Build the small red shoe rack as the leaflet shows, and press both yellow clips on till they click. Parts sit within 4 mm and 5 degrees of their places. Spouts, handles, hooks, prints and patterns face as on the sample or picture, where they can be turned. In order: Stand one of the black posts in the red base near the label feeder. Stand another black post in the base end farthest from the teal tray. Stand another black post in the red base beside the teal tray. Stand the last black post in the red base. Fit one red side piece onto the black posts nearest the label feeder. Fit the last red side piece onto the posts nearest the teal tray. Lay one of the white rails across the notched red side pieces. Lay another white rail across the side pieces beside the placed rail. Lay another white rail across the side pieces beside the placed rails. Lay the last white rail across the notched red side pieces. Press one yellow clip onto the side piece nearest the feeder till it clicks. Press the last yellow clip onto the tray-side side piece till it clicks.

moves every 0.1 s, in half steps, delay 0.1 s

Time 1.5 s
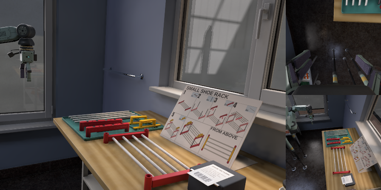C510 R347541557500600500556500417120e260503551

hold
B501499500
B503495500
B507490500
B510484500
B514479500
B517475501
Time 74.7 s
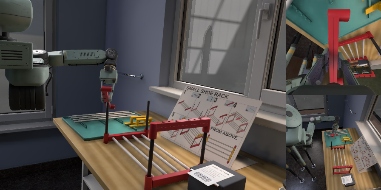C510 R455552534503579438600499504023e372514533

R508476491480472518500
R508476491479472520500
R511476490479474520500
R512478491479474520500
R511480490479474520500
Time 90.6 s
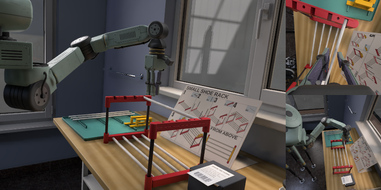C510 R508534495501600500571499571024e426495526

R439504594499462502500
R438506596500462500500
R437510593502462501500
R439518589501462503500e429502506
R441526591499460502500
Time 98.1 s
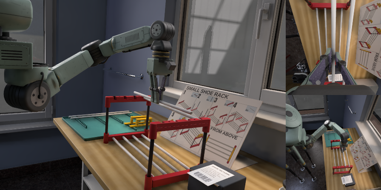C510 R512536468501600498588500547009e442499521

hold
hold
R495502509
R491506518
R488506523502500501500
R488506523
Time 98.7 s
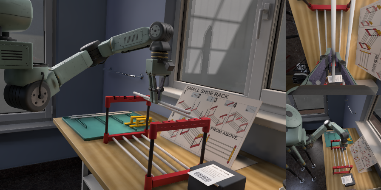C510 R511537470501600498588500547009e440500522

R487506522
R487506522502500501500
R489504522
R490504520502498501500
R492508516
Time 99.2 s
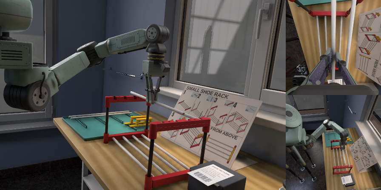C510 R508539476500600500588500547009e436501525

R494512510502500501500
R497518505503502502500
R499518502505500503500
R501512498
hold
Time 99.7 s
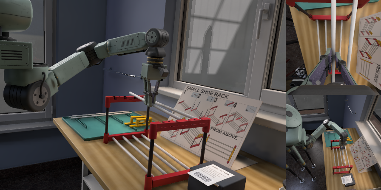C510 R507542478497600505588500547009e435501525

hold
R501490498495500497500
R502478497493500496500
R502470497495500497500
R502472497497500498500
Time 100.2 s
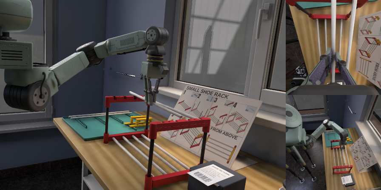C510 R507540478499600502588500547009e435501525

R501484498
R500492500
R500498500
hold
hold
R505502491
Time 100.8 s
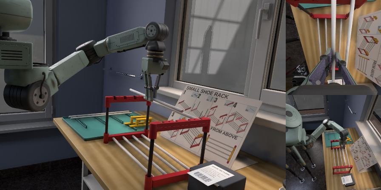C510 R507537478500600501588500547009e434500525

R510506480498500499500
R513508475
R512508477498500499500
R512508477497500498500
R512508477
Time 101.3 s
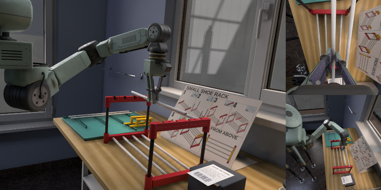C510 R509538473500600500588500547009e438500523

R512508477
R511508481498500499500
R504510493
R498512503
R497516505502500501500
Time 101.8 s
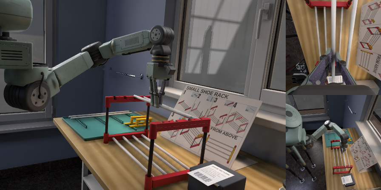C510 R512540468501600498588500548009e441501522

R500518500503500502500
R501514498503500502500
hold
hold
hold
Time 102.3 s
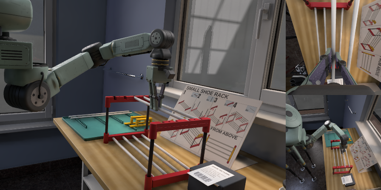C510 R512543469500600500588500547009e442501522

R500504500497500501514
hold
hold
hold
R500500500
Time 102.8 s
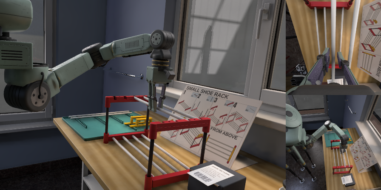C510 R512544469500600500588500547022e442502522

hold
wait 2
R500478500
R497456505500498500500
R483450532502488501500
R466460561502478501500
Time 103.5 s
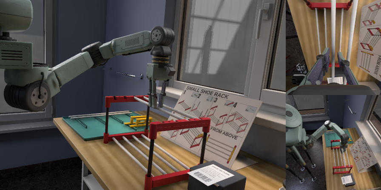C510 R512540469500600499588500548024e441500521

R455478583500470500500
R449492593500466500500
R451502594500466500500
R451504594500466500500
R448502595500464500500
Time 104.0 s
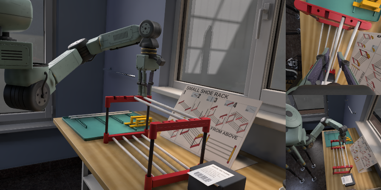C510 R500534490500600500572500569024e422499529

R448502595502464501500
R449502597501464503500
R449504597501464503500
R448510595500464500500
R449516593500466500500
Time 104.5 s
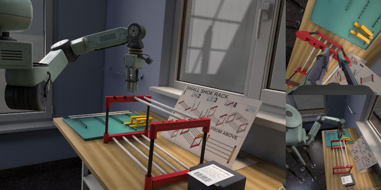C510 R486535516500600499545501589024e401501533

R451524594502464501500
R452530592502464501500
R451540590502464501500
R453546586500464500500
R454550584502464501500
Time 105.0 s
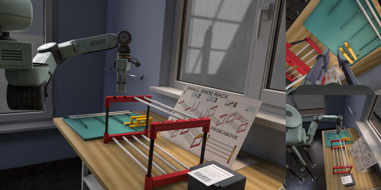C510 R472542540500600499513501599024e385506534

R453552586502464501500
R454552584502466501500
R455552587500464500500
R457552584501466498500
R454552584502464501500
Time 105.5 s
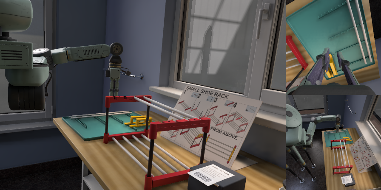C510 R459556563500600499481501598024e376513534

R455550583502466501500
R454552584502466501500
R458558578503468499500
R465560565503472499500
R478556540502482501500
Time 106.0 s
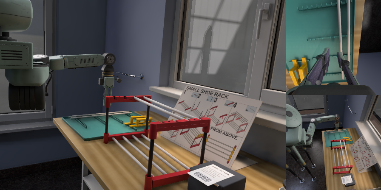C510 R447570585500600499451500587024e372520535

R492548516
R500530504
R503510499501500498500
hold
hold
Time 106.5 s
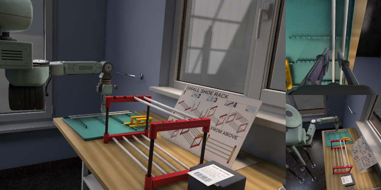C510 R444580590500600500444500583024e372525536

hold
R500516500
R500534500
R500544500
R500538500
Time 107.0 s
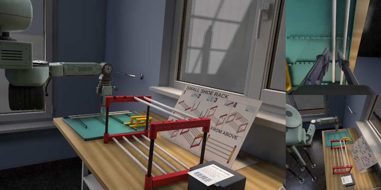C510 R444584590500600500444500583024e372526536

R500522500
hold
hold
R500500500500500500476
hold
hold
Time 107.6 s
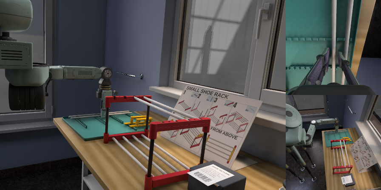C510 R444589590500600500444500583023e372529536

R499500502
hold
hold
hold
hold
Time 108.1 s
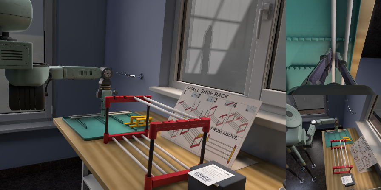C510 R444589590500600500444500583010e372529536

hold
hold
R500478500
R503452495500502500500
R510428476500510500500
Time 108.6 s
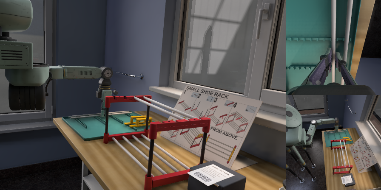C510 R444587590500600500444500583009e372528536

R518420455500518500500
R527422435500528500500
R536432421500532500500
R539436416498534499500
R538436413498536499500
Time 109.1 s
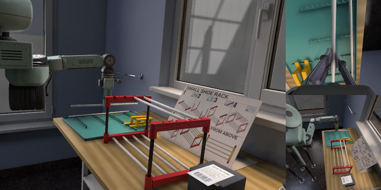C510 R449568578500600501460499592009e371518534

R537438415497536501500
R538436413497536501500
R538436413498534499500
R537438415498534499500
R537438415498534499500
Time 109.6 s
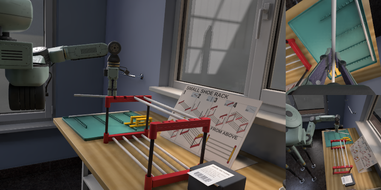C510 R459553557501600500489500599009e374510533

R539438416498536499500
R537442415500536500500
R540446410500536500500
R541458405498536499500
R542470404497536501500
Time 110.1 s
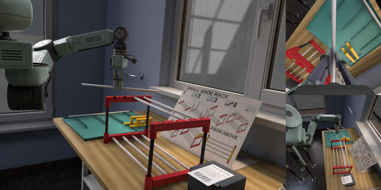C510 R470536532501600500525499597009e384502532

R544482400498536499500
R546492397498534499500
R545500398498534499500
R545504398498534499500
R544504400498534499500
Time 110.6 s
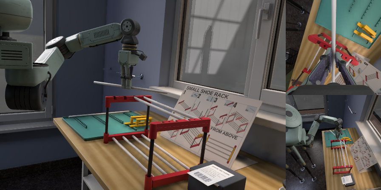C510 R482531505501600499555500584009e400498532

R545504398498534499500
R545504398500534500500
R545504398498534499500
R545504398499534497500
R540504410499530497500
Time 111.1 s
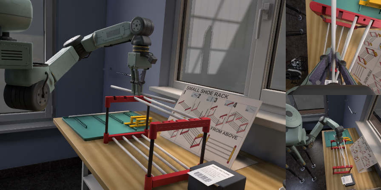C510 R493533480500600499576501564009e422495527

R528512433498522499500
R518522459498514499500
R509518485
hold
hold
